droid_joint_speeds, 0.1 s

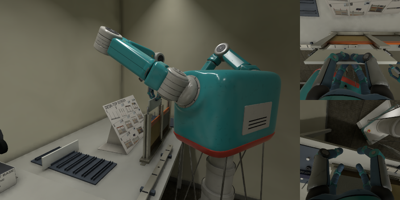R joints 125 45 -137 121 -69 34 152, 382 -197 147, 0 0 -100, -16 99 0, 49, tips 0 -31 123, 32 0 123, 0 31 123, -31 0 123. L joints 117 62 -90 125 -62 77 75, 334 155 310, -2 -1 -100, 99 -11 -2, 9, tips 0 11 121, 11 0 122, 0 -11 121, -11 0 121. Torso joints 399. Base. Camera -404 637 477, 84 -51 -19, -51 -86 3

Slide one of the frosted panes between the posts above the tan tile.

[0.00, 0.00, 0.00, 0.00, 0.00, 0.00, 0.00, 0.61, 0.000, 0.000, 0.000, 0.000, 0.000, 0.000, 0.000, 0.000, 0.000, 0.000, 0.000, 0.000, -0.03, -0.01, -0.02, 0.01, -0.04, -0.03, 0.01, 1.00, 0.000, 0.000, 0.000, -0.010, 0.000, -0.010, 0.010, 0.000, 0.000, 0.000, 0.000, 0.000, 0.000, 0.000, 0.000, 0.00]
